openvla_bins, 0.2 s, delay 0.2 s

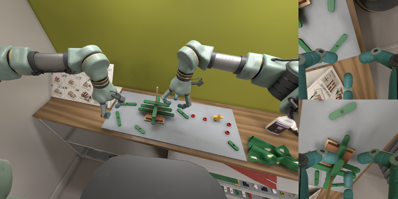R 120 19 578, -9 70 70, -29 66 -69, 37, tips 0 -27 132, 23 13 132, -23 13 133. L -173 46 547, 0 69 72, -4 72 -69, 43, tips 0 29 133, 25 -14 133, -25 -15 133. Base. Camera 566, 0 -69 -72

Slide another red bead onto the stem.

145 122 163 130 151 142 66 128 128 128 128 128 128 128 128 128 128 128 128 128 128 128 76 128 128 128 128 128 128 128 128 128 128 128 128
